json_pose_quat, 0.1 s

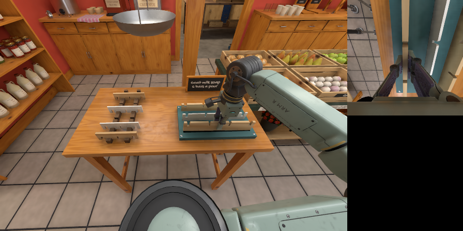R 571 -191 64, 0 2 -100, 100 3 0, 9. Base. Head 0 48. Camera 235 0 495, 67 0 -74, 0 -100 0
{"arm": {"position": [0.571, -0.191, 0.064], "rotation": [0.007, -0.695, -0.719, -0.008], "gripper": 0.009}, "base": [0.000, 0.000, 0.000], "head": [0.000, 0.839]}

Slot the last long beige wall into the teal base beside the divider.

{"arm": {"position": [0.571, -0.191, 0.059], "gripper": 0.000}}
